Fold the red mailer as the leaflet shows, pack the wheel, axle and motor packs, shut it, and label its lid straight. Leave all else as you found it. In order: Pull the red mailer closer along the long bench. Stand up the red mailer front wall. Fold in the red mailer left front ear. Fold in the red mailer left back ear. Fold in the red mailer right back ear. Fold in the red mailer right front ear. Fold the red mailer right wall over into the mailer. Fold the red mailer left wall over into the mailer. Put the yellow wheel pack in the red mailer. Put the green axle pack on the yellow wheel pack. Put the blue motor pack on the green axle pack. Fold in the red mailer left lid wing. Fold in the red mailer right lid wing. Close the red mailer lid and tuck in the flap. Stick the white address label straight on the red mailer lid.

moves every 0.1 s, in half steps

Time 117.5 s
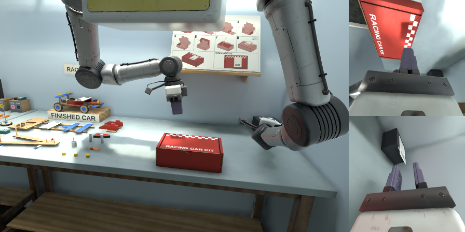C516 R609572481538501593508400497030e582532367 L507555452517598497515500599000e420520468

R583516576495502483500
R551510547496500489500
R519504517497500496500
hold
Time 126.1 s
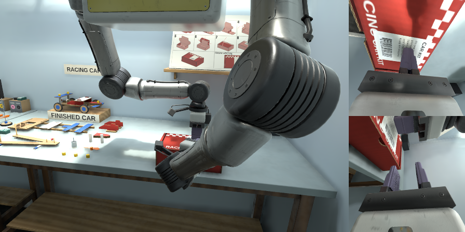C516 R527569404548506588501400506040e533509317 L525577439500600500516500599000e446528458

R542476439 L498534478
R528484466 L500524498
L500516502
R502500498
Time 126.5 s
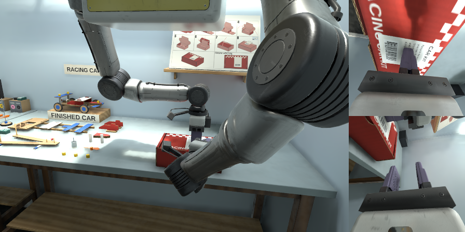C516 R532567398548505588501400505040e538503311 L525579438500600500515500599000e446529456

hold
hold
L500514500
L500500498
L498486490
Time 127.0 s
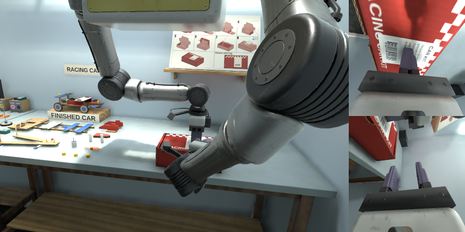C516 R532567398548505588501400505040e538503311 L525579437500600500515500599000e446529456

R500500500 L495484464
L492494445e502508479
L494516454e501508482
L496528480
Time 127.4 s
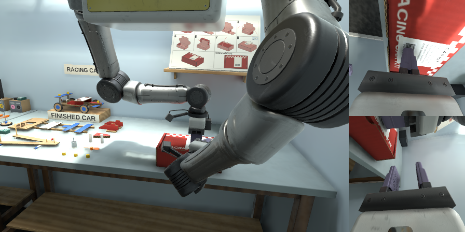C516 R532567398548505588501400506040e538503311 L524580429500600500515500599000e446531453

L498522498
L500514500
hold
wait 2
L498510500498500500510
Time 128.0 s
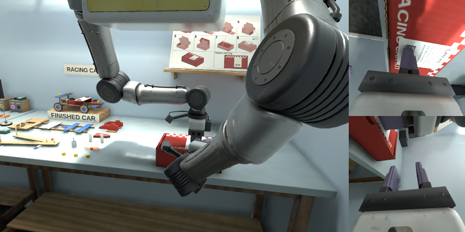C516 R532567398548505588501400505040e538503311 L524580429500600500515500599000e446531453

L496484501498498500507
L490456500500496500513
L474440503500492498500
L456442504499486496528
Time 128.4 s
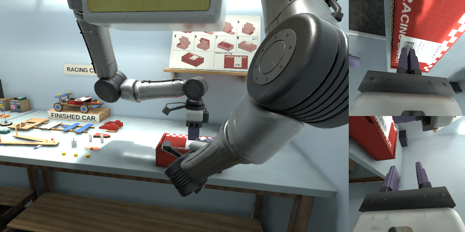C516 R532567398548505588501400505040e538503311 L520571429501600500511500599004e443531454

L438446503499482496500
L423450504497478494535
L418450505497474494500
L416450505499474494534
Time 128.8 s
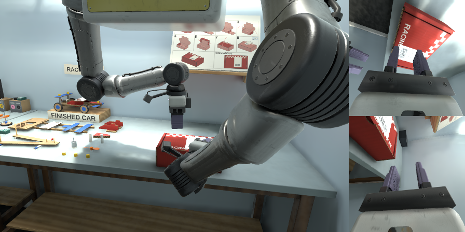C516 R532567398548505588501400505040e538503311 L504559430506600499494501600040e427530454

L418450505499474494500
L423454504497476496500e420482496
L452472503498486498500
hold
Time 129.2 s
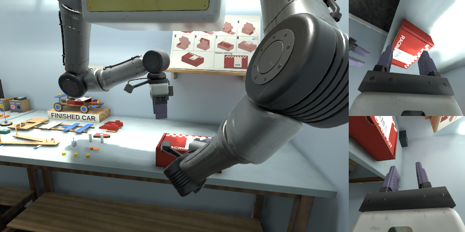C516 R532567398548505588501400505040e538503311 L491552430508600499481503598060e412527453

L500500500500498500500
hold
hold
hold
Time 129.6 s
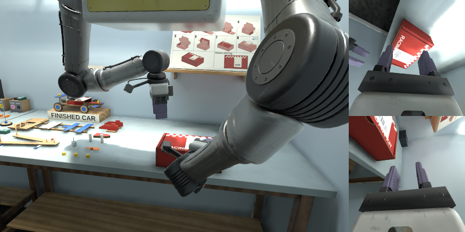C516 R532567398548505588501400505040e538503311 L491552430508600499480503598060e411527453

hold
hold
hold
hold
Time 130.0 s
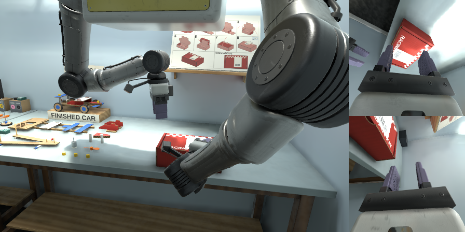C516 R532567398548505588501400505040e538503311 L491552430508600499480503598060e411527453

hold
hold
hold
hold
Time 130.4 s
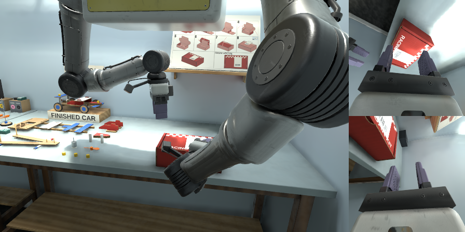C516 R532567398548505588501400505040e538503311 L491552430508600499480503598060e411527453

done
